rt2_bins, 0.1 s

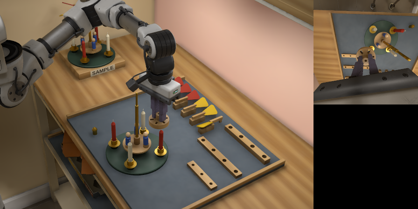R 587 -260 216, 0 -2 -100, -27 96 -2, 16. Base. Camera 69 -1061 973, 43 67 -60, 85 -52 2

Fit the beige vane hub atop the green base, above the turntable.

0 125 136 144 128 128 128 255 128 128 128
